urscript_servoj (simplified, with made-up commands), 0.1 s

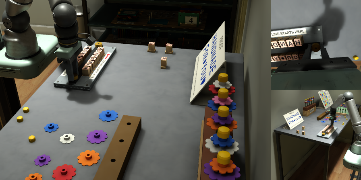R joints 12 25 -33 105 17 55 129, 426 -300 44, 0 0 -100, -1 -100 0, 30. Torso joints 539. Base. Camera 927 -1307 668, -22 82 -53, 97 24 -3
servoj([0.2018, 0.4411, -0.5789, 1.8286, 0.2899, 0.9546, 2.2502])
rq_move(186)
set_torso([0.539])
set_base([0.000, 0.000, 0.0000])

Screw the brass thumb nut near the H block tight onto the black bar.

servoj([0.2000, 0.4404, -0.5784, 1.8295, 0.2893, 0.9542, 2.2524])
rq_move(151)
set_base([0.000, 0.000, -0.0001])
